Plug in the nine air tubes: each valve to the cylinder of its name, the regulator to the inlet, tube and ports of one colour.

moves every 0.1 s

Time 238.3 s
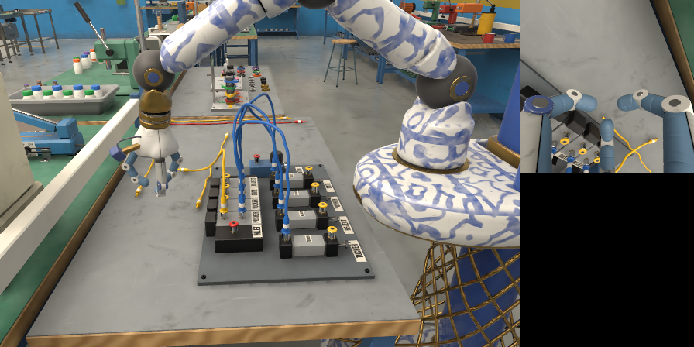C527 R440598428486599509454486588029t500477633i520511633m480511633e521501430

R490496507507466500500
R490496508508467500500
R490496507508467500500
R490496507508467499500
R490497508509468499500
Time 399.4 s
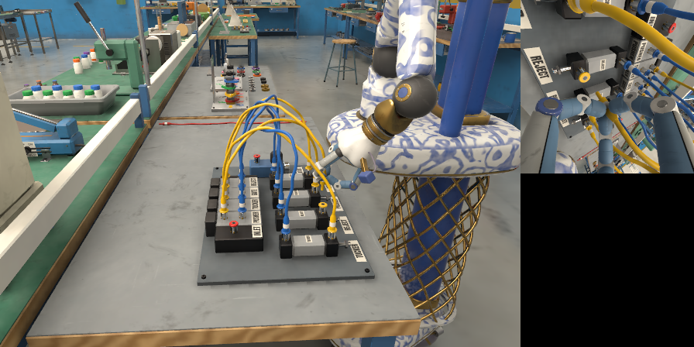C527 R530597430446579530431438538007t500489630i512504632m489504632e573484461

R500511501
hold
hold
hold
R501505497499500498500t500502499i490495492m511498493
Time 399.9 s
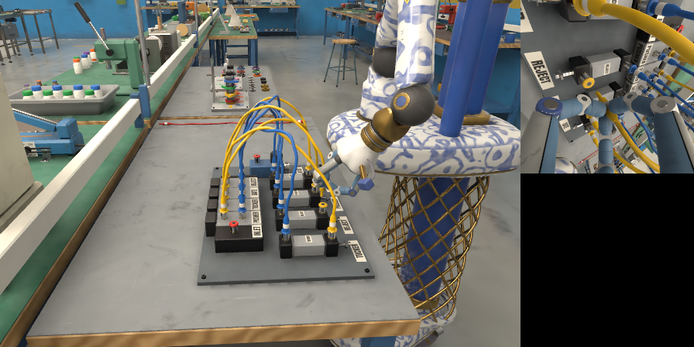C527 R530600430446579529431439538007t500489630i512504632m489504632e573486460

R503510495497500495500t500505498i486493489m514496490
R502510497m515496490
R501508500
R500506502m515495489
R499505504i485493488
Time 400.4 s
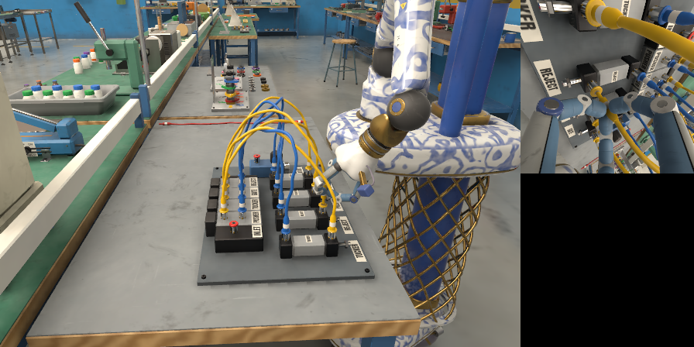C527 R531605429449582527428443539007t500490630i512504632m489504632e572487458

R498504503
R499503501
hold
R500501500
hold
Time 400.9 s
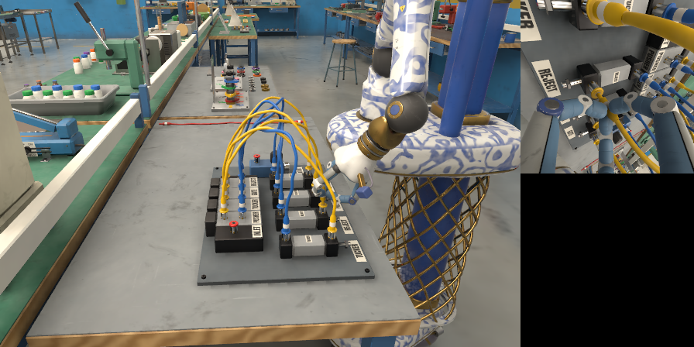C527 R530606430449582527428443539006t500491628i512505633m489504632e572488458

hold
Rt500502500
hold
R500501500498500496500t500501501i487493489m514497490
R499501500494500489500t500500502i488494490m513497491
R499501500492500483500i489494491m512498491
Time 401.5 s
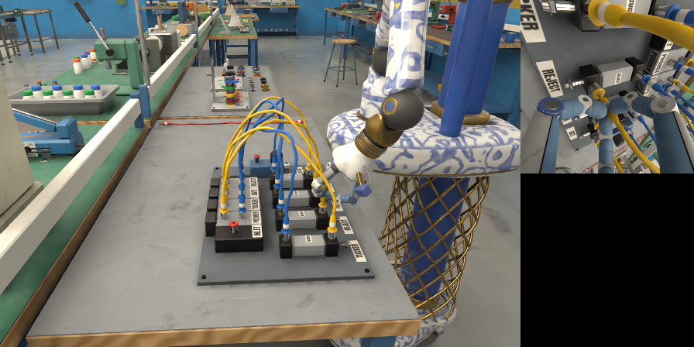C527 R530606430455586524424449541006t500491629i512504632m489504632e569486461

R499501500491500481500t500500502m512498492
R500502499490500481500i489495492
R500502499490500480500m511499493
R500501499490500480500i489497493m510499494
R500501498490500480500
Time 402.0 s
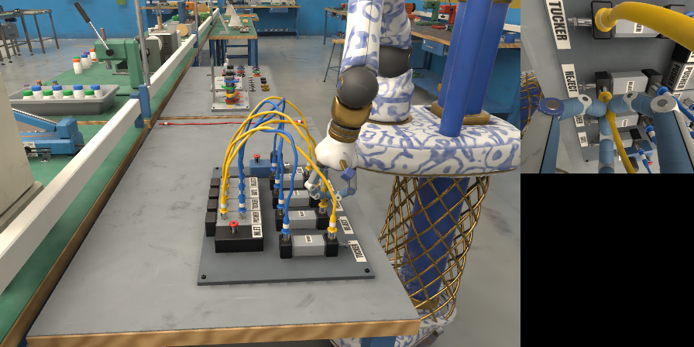C527 R531607429486599508413484547007t500490631i513503632m489505632e555482473

R501501498492500485500
R501501499495500492500t500500499
R501501499498500497500i489497493m510497495
hold
Rt500501498i490498494m508496495
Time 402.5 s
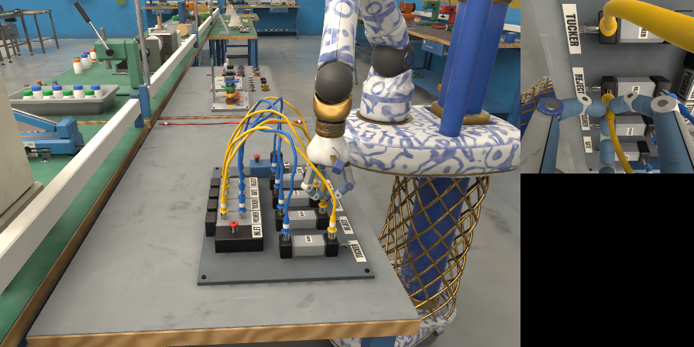C527 R531607429499600500412499548008t500490631i512504632m489506632e548483479

R502501499t500504497i487496492m512494492
R503501498t500505496i485495490m513493490
R503502498m514493490
R503503499
R503504499t500503498
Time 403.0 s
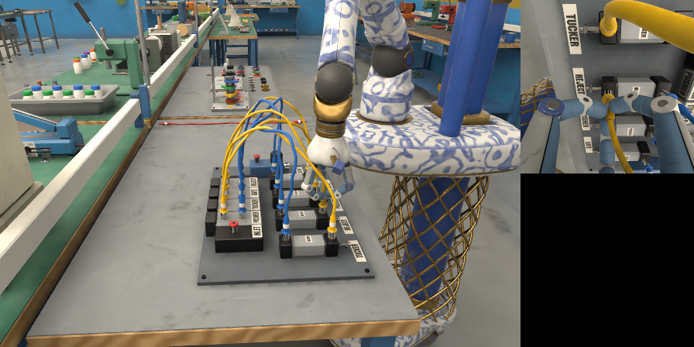C527 R531607429499600500412499548007t500491629i512504632m489506632e548483479

R503506499
R503506499
Ri485494489
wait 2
Rt500508495i479490482m520490483
Rt500511492i475488476m524487477
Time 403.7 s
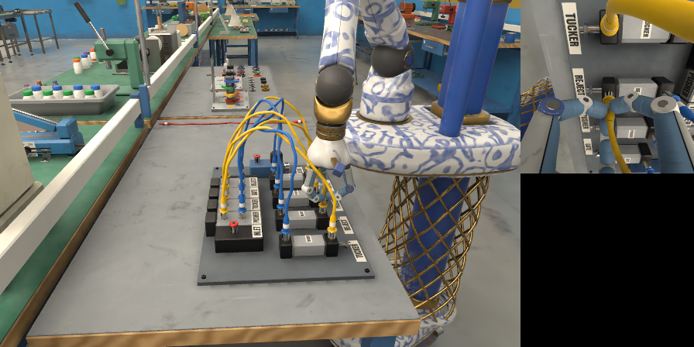C527 R531608429499600500412499548007t500491629i512505632m489506632e548483478

R502504499t500512492m525487477
R502505499
R502506499t500511492m525487476
R502508499
R502510499
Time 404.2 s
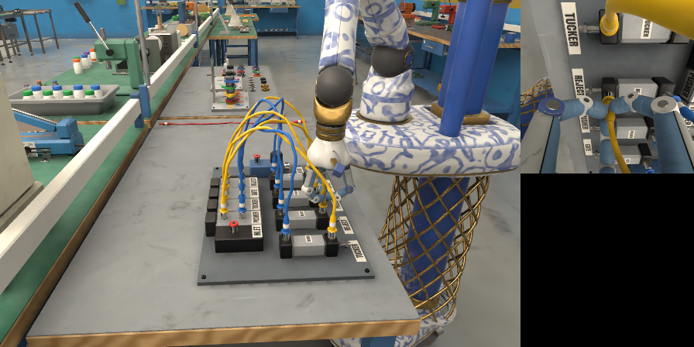C527 R531609429499600500412499548007t500492629i512505632m489506632e548484478

R502511499t500512491m524486477
R502512499
R502511499
hold
hold
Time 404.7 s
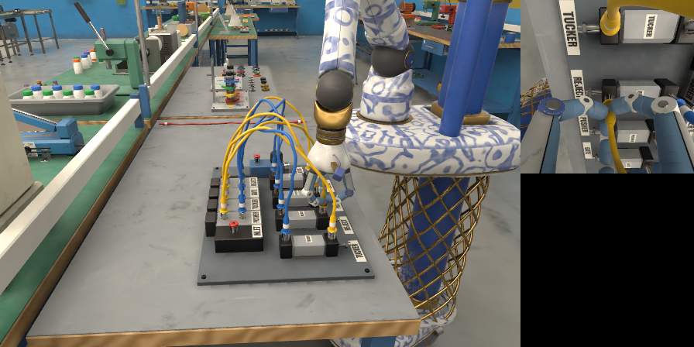C527 R531611429499600500412499548007t500492628i512505632m488506632e547485477

R501506499
R501504499t500508495i480490484m520489484
R501503499t500503498i492496495m508496495
Rt500499500i500500501m501500500
Rt500498500i501501500m499501500
Rt500497500i502501500m498501500
Rt500497500i502502499
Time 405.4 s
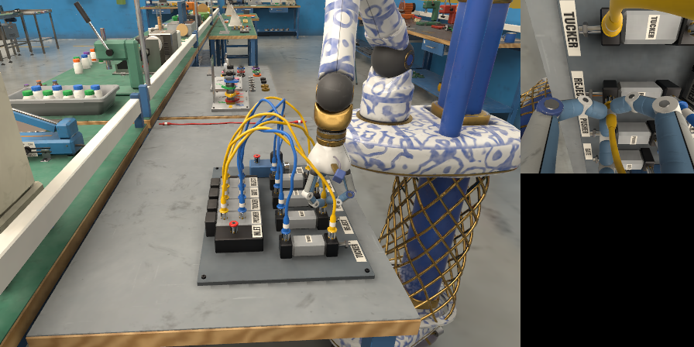C527 R532612429499600500412500548009t500490628i513506633m487506633e547485477

Rt500497500i503502500m497502500
hold
Rt500498501
Rt500497503i501501500m499501500
R500500500t500494504i502502500m499502500
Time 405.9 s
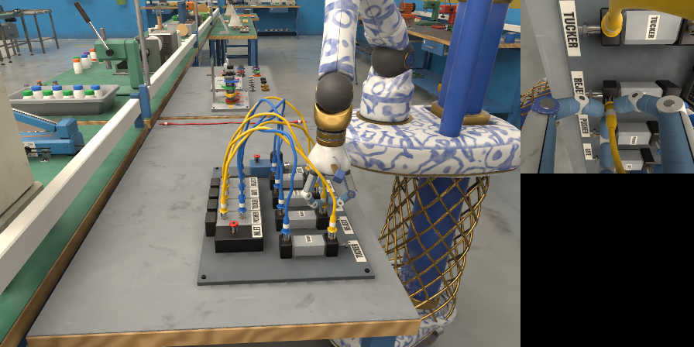C527 R531612429500600500412500548017t500486630i516508632m484508633e547485476

R500496500t500491503i504503500m496503500
R500492500t500493502
R500493501
Rt500498501i501501500m499501500
hold
hold
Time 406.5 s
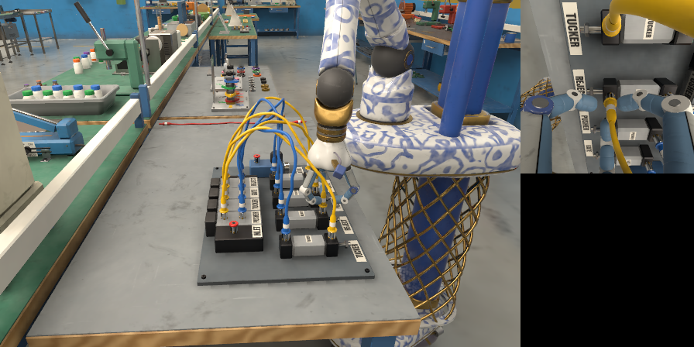C527 R532609429500600500412500548029t500477633i520511633m480511633e547484478

R508496495
R517491491
R526485489
R530478491
R531467497501499500500
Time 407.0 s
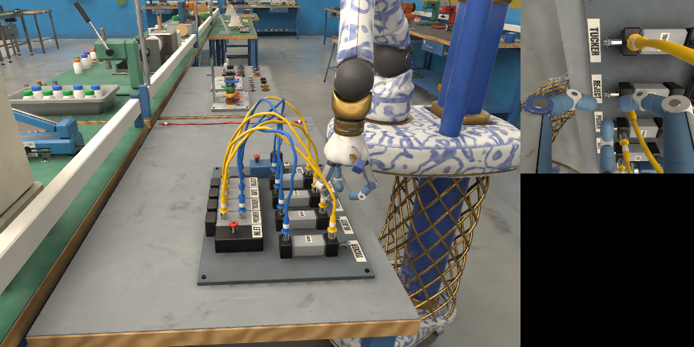C527 R541603425500600500412500548029t500477633i520511633m480511633e554480478

R529458506503498499500e522479523
R525450516507497497500
R517449526513497494500
R508452536520496490500
R499459544524496487500
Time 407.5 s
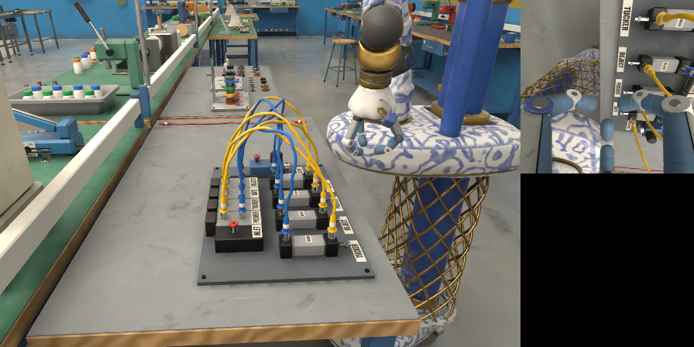C527 R552579435506598516410499543029t500477633i520511633m480511633e564471489

R490466551524496484500
R484472555521496482500
R481476558516497479500
R480478560512498477500
R481481562507499475500
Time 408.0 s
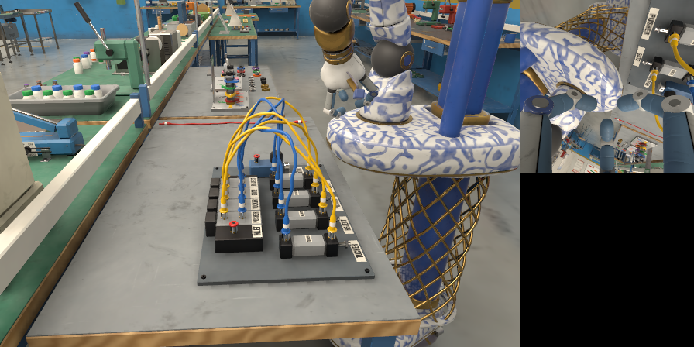C527 R547564464534582545409517539029t500477633i520511633m480511633e560471496

R481485563502499474500
R482491565496500475500
R484496566490502477500
R486503567484503480500
R487508568480503485500
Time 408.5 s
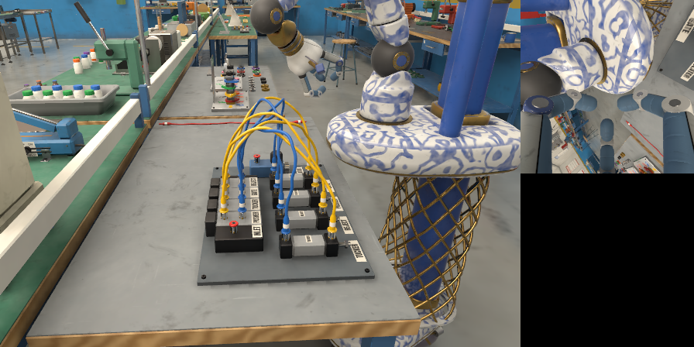C527 R540560497565567535424556534029t500477633i520511633m480511633e555471508

R488512567478502491500
R490513566477502497500
R490514567479501503500
R490515567482500508500
R491516566488499511500
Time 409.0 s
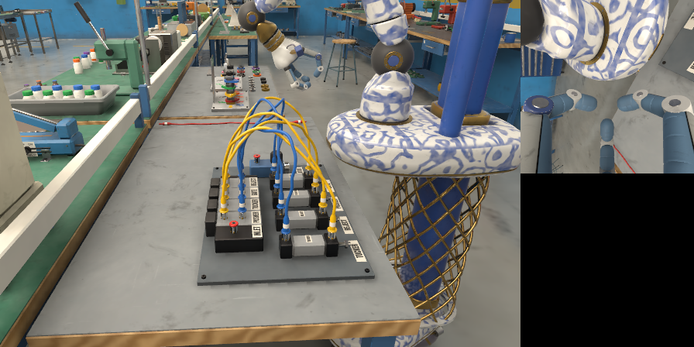C527 R535567530568573506427567512029t500477633i520511633m480511633e555470523

R492517565493498513500
R492519564498497515500
R492521563503497516500e508499518
R493523562508497516500
R493525562509496513500
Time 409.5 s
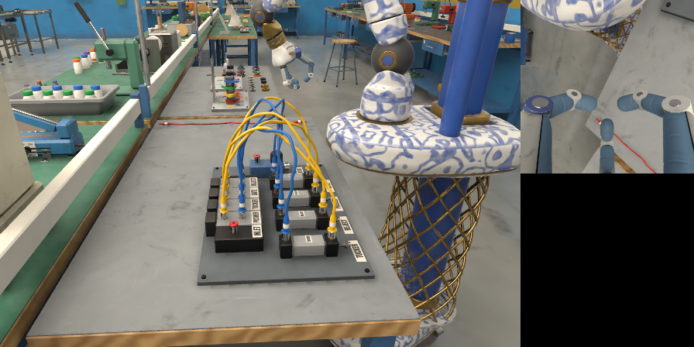C527 R531577563548588507412547508029t500477633i520511633m480511633e558471533

R493526561505497506500
R492527561499497499500
R491529563496497495500
R492529562495498495500
R494530559496498495500
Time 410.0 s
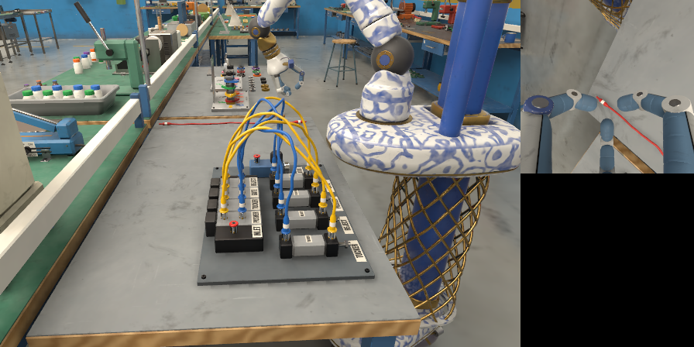C527 R527591594548588507412548503029t500477633i520511633m480511633e545484551

R496531555496499496500
R498532547497499497500
R502533538497499498500
R506532525498499499500
R509530514499499499500
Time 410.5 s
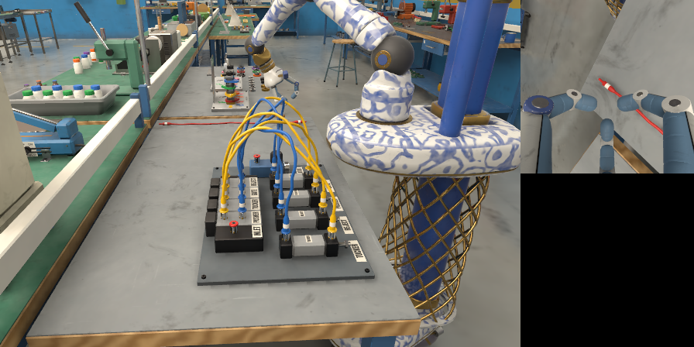C527 R527607615553585501415553499029t500477633i520511633m480511633e538504567

R509525506
R508519502
R505511501
hold
hold
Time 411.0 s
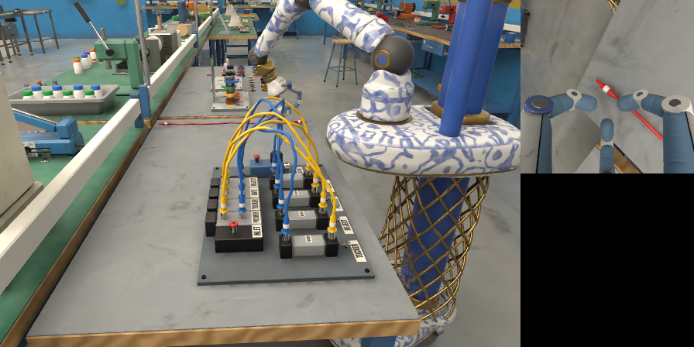C527 R530615617553585501415553498029t500477633i520511633m480511633e537509570

hold
R510509501
R519519502
R520523502
R515522501
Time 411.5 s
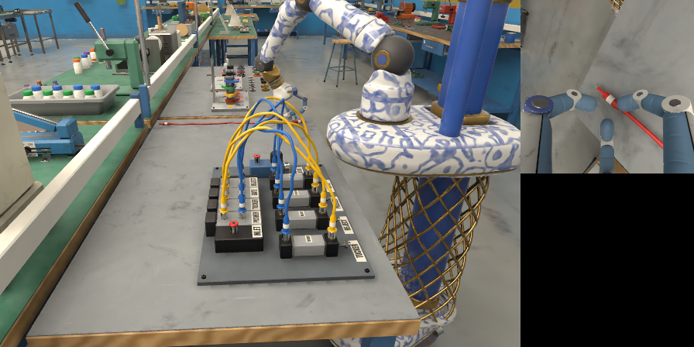C527 R537622617553585501415553498029t500477633i520511633m480511633e538510572

R508519500
R503515500
R500510500
R500507500
hold
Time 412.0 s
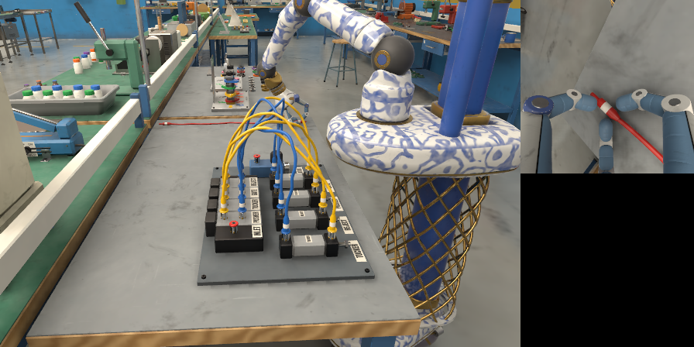C527 R538628617553585501415553498028t500477633i520509631m481509631e537514573

Rt500504500i498501501m502501501
Rt500506500i496500501m504500501
hold
Rt500504500i496500501m504500501
Rt500504500i496500501m504500501
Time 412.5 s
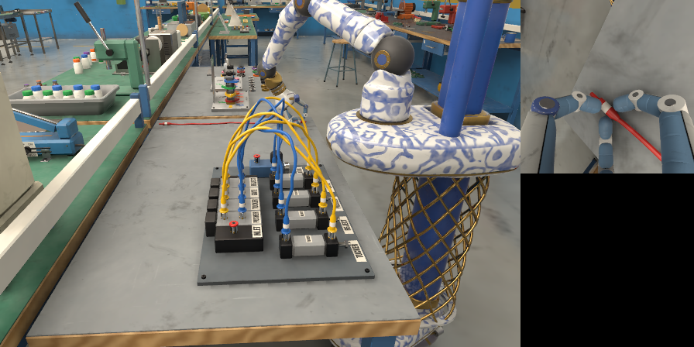C527 R538628617553585501415553498019t500483633i516507632m484507632e537514573

Rt500499500i496500501m505500501
Ri495500500m505500500
Ri495499500m505499500
Ri495499500m505499500
Ri498501500m501502500
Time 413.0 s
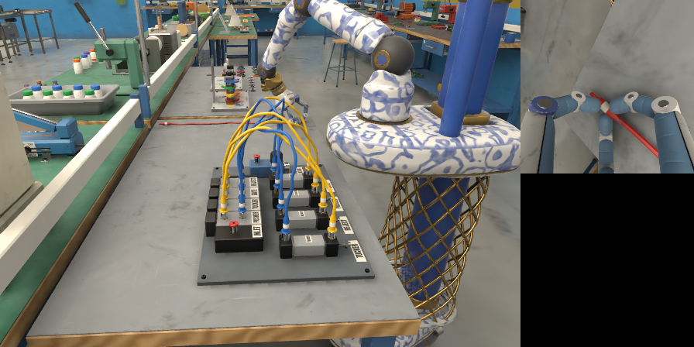C527 R538628617553585501415553498013t500482633i512505633m488504633e537514573

Rt500503499i498501499m503501499
Rt500504498i496500497m504500497
hold
R501499500m505499497
R501494500i495499497m506499497
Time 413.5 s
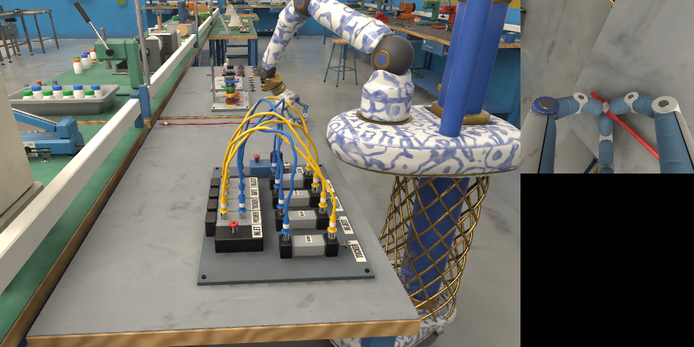C527 R538628617553585501415553498010t500485631i512505632m488505632e537514573

R501490500t500501500i494498496m506499496e505493500
R500486499t500501500i493498496m507498496
R500483500t500502500i492497495m508498495
R499482500
R500488500
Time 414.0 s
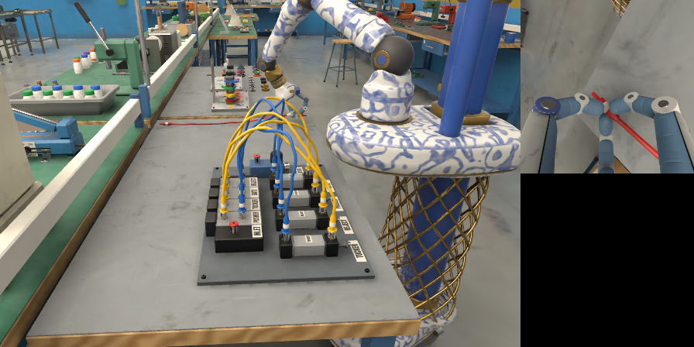C527 R538620617553585501415553498009t500487630i512505632m488505632e539509572

hold
R500499500
hold
Ri492498494m509498494
Rt500500501
hold
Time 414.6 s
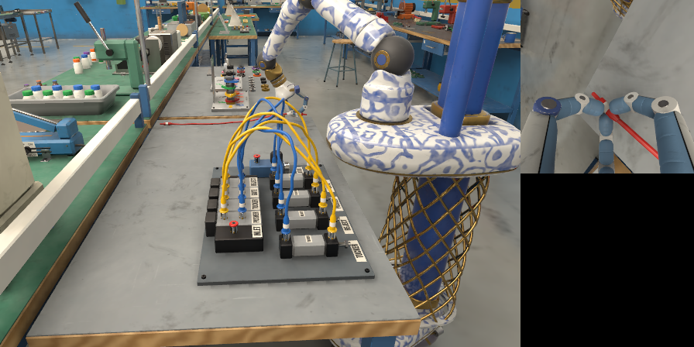C527 R538620617553585501415553498009t500487631i512505632m489505632e539508572

Ri492498495m508498495
hold
R499497498m509498494
R495490492i491499494
R491482486
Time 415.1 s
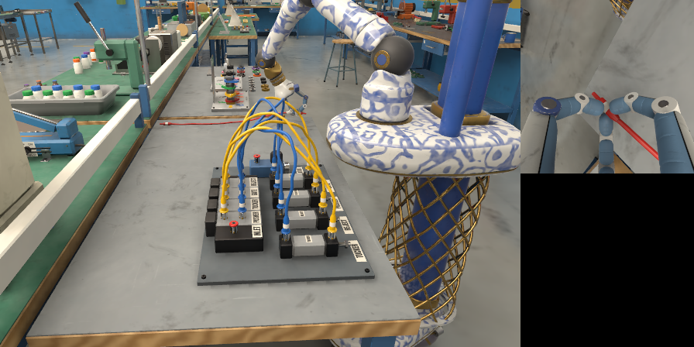C527 R537617615553585501415553498009t500487631i512505632m489505632e539507571

R487476480501501500500
R484471475503501500500m509499494
R479465469505501500500
R474463464507501500500t500500501
R468464460508501499500
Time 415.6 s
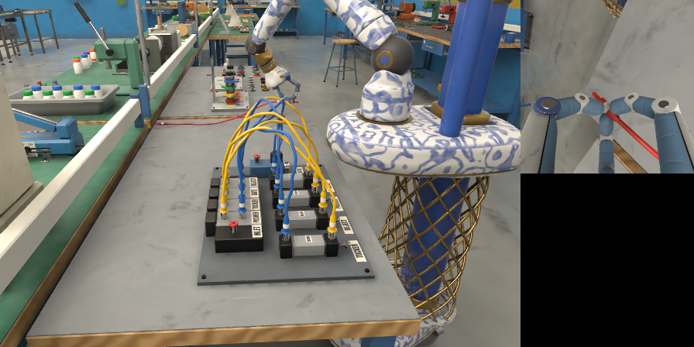C527 R526600600553585508415553504010t500487631i511506632m489505632e538494558

R463467456510501500500
R460472455511502501500
R458475455512502502500
R456478455513502502500
R457480455513502503500
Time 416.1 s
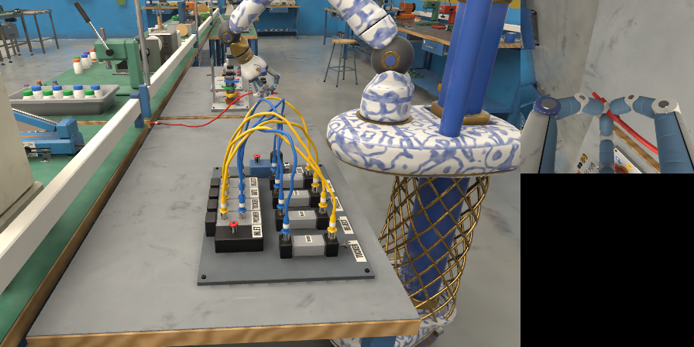C527 R504587577551582525414548517010t500486631i512506632m489505632e533488539

R456480454514502505500
R456480454514502507500t500500501e490502471
R456481454514502508500
R457482454514501510500
R459483452514501511500
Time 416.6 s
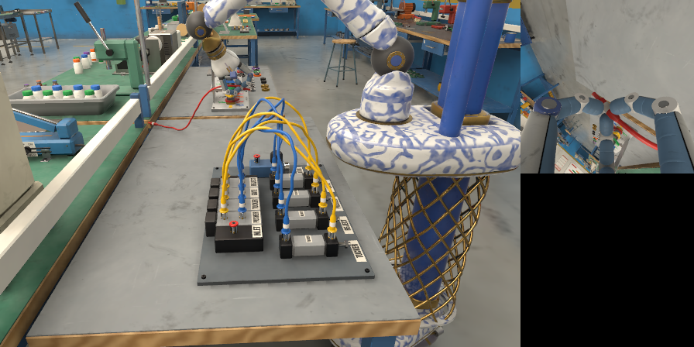C527 R480576554541580544409529531010t500486631i512506632m489505632e527490522

R462485449514501512500t500499501
R464488447513501514500
R467491444512501516500
R471493442511501517500m509498494
R474495441509501517500
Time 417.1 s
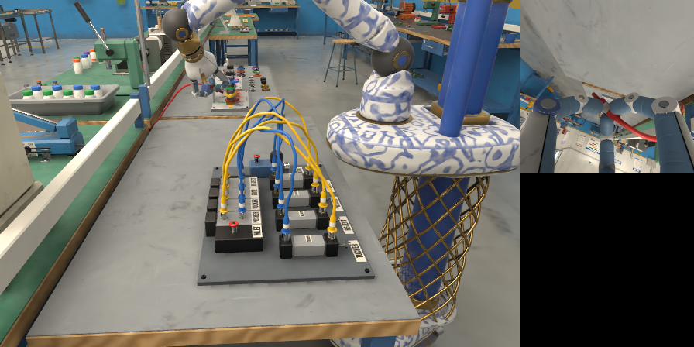C527 R462571526522576561407498537011t500486632i512506632m489506632e523495503

R474497439508501518500i490498493
R476498439507501519500
R478498438506500520500m510497493
R480499437504500521500m509498493
R483501436502500521500
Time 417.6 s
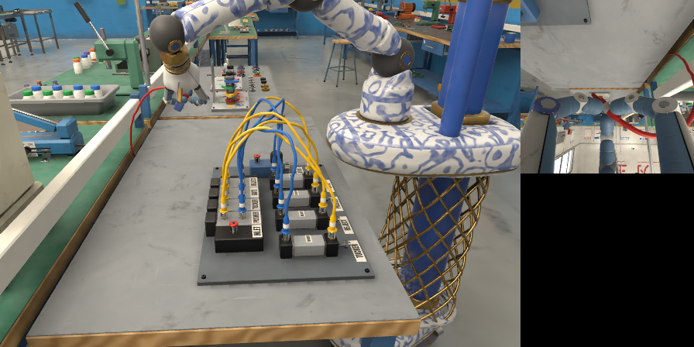C527 R449570494498572569415462537011t500485632i512506632m489506632e523505484

R488502436501500521500
R493504436500500520500
R498505434498499520500
R501507435497499519500m509497494
R504508435495499518500i490500494m509496494
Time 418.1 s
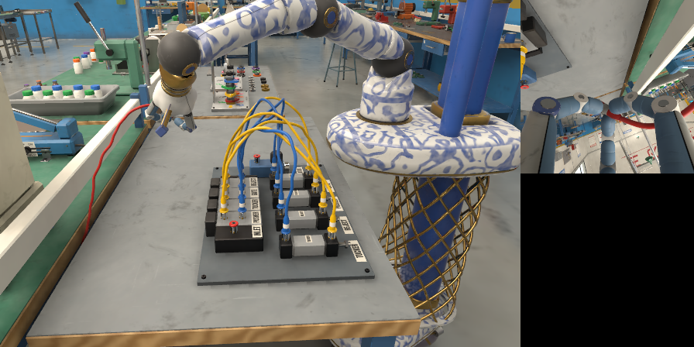C527 R445572460473568568433436538011t500485632i512504631m489508632e527517466

R505509436493497518500m508495494
R508509437492496518500i489501494
R513510438491495517500
R520513440491495515500
R529517446492498512500e522507481
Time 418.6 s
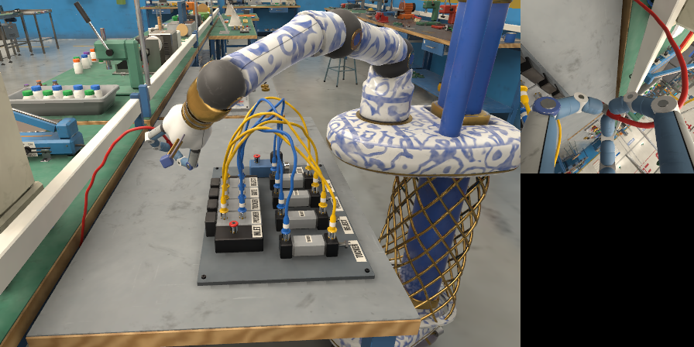C527 R451578427449565556451425544011t500485632i512504631m489507632e537525452

R538520454494500509500t500501500m508495494e522509481
R544523463496502505500
R547523473499503502500i490502494
R545521483501504499500
R539522493502503498500
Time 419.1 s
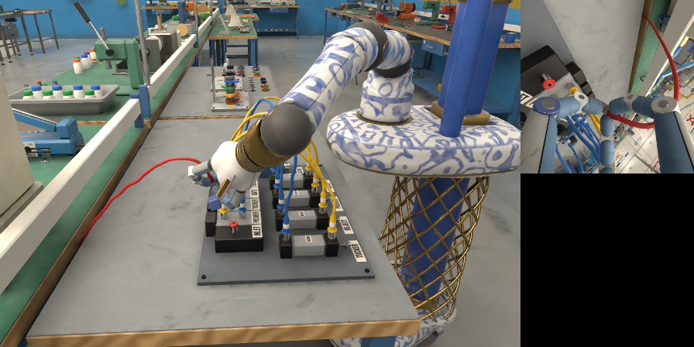C527 R473589411448564556458423548011t500485632i511505632m488507632e548531443

R530522502
R520521508
R511520506
R504516503
R501509501m509495494
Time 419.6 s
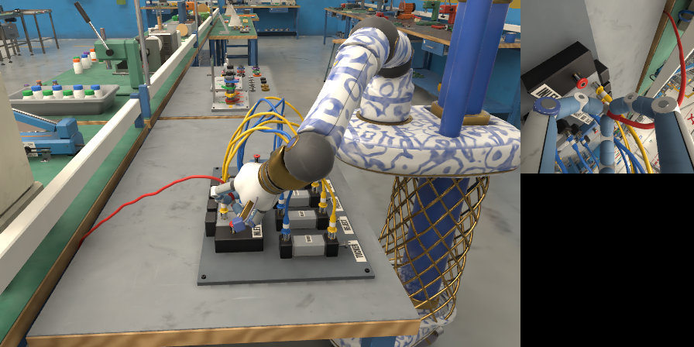C527 R481600413449564557458423548011t500485632i511505632m488506632e552528441

hold
Rm509495493
hold
Ri490501495
hold
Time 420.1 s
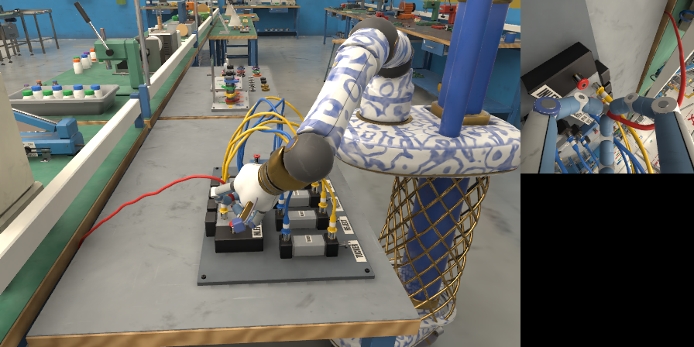C527 R481600413449564557458423548011t500485632i511505632m488506632e552529441

hold
hold
R500501500498500504500
R500503500496500507500
R501505499495500508500
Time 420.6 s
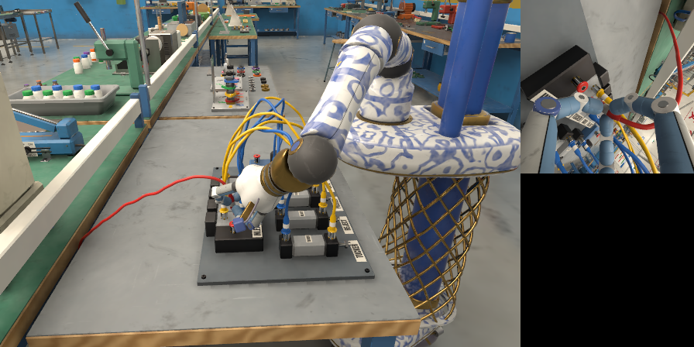C527 R481601413445563555462423551011t500485632i511505632m488506632e553527441

R502505499495500508500
R501505499495500509500
R501504499495500508500
R501503499497500505500
R500502500
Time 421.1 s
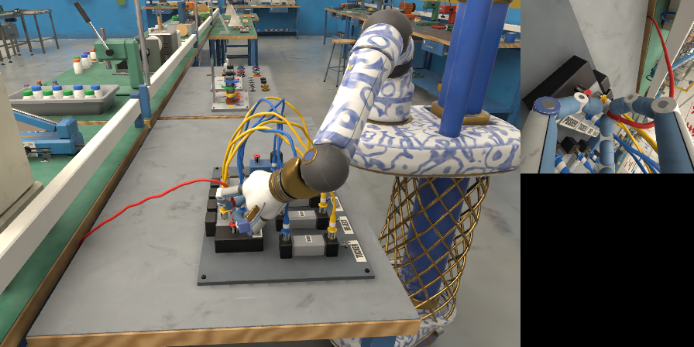C527 R481603412438559551472422556011t500485632i511505632m488506632e557525440

R500503500
R500504501
R500505503
R500505505
R500504503
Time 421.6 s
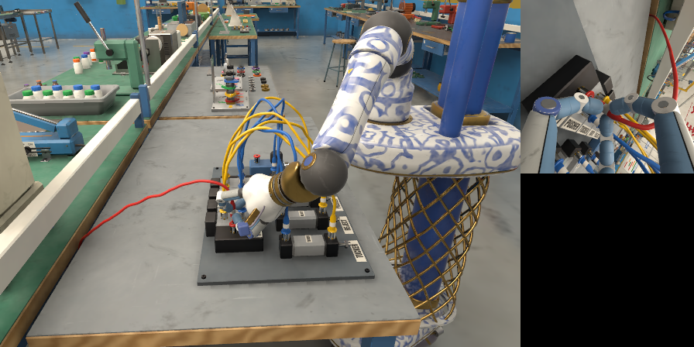C527 R481605413437559551472422556011t500486632i511506632m487506632e557526440

R500503500
Ri491499494
R500501500
hold
hold
Rm511496492
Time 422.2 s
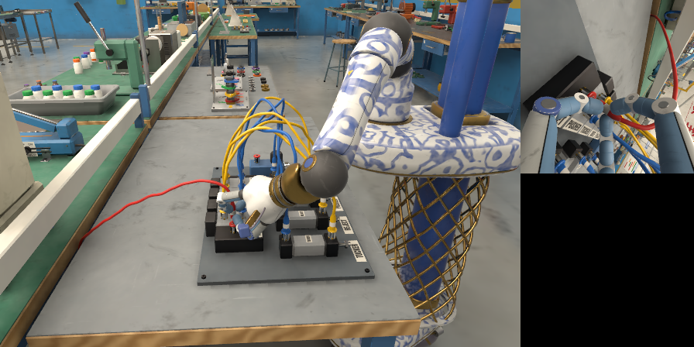C527 R481606413438559551472422556011t500486632i511507632m487506632e557526440

R499501501497501497500
R499501501493501492500
R499500501489502487500
R499500500488503485500
R499500499488504485500t500502497i493496495m508496495
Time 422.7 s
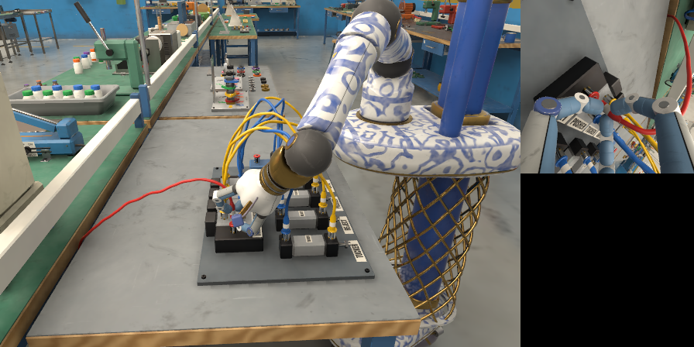C527 R481606413449574543463435567011t500486632i511507632m487506632e552520444

R500500499488504486500
R500500500488504486500
R499500501487505486500
R499499500487506486500
R499500500487506486500
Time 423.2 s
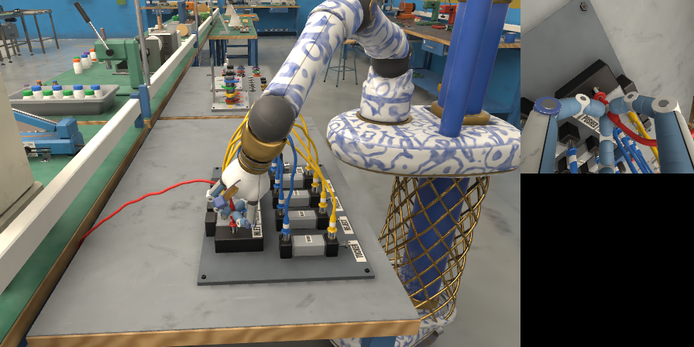C527 R481607412472592528456462581009t500488629i512504631m488505632e542513454

R499500500486506487500
R499500500486507487500
R499500501486507488500
R499501500486507488500e478497525
R500501500488505490500
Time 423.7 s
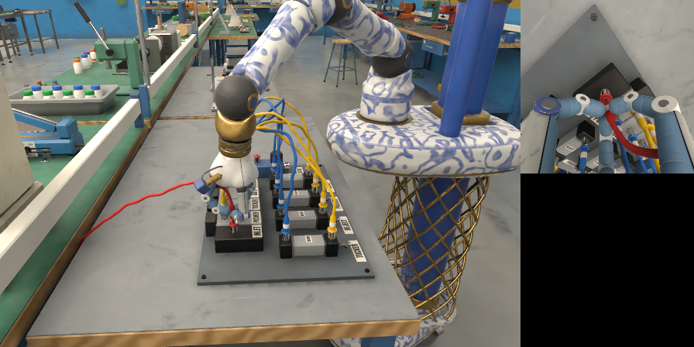C527 R481607412495600506461493592009t500488629i512504631m488505631e531511465

Rt500501501m509497496
Ri492498496
Rt500501500i491498496
Rt500501500
Rt500502499m509497495
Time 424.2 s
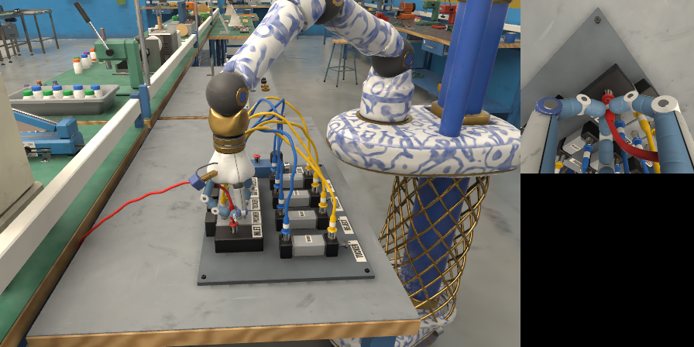C527 R481607412500600500463500593008t500489630i512504632m489504632e529510468

hold
R501501500t500504498i487495492m513495492
R503501499t500505497i485494490m514494490
R503502499i484494490m515494490
R502503499
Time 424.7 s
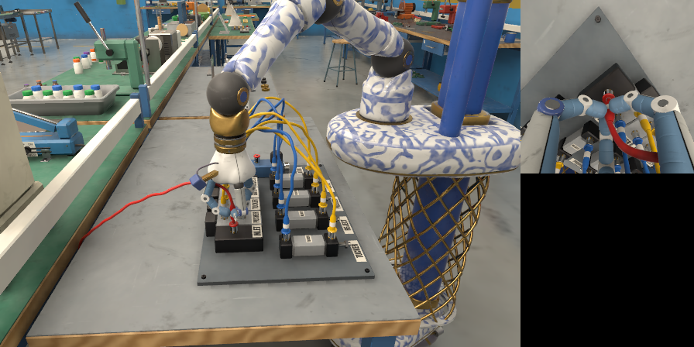C527 R481607412500600500463500593007t500491629i513504632m489504632e529510468

R502505499
R502507499
hold
R501504499m515493490
hold
